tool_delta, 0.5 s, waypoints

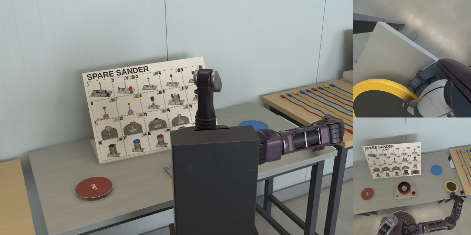R 590 908 1670, -23 36 90, 9 93 -35, 2, tips 13 36 103, 19 51 104, 5 50 104, -8 34 48, -18 34 43. Base. Camera 952, -1 42 91, 100 4 0

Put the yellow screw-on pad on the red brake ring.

R500458482530499500498t501516494i499493498m500491496r500502498l500501500 B500500500
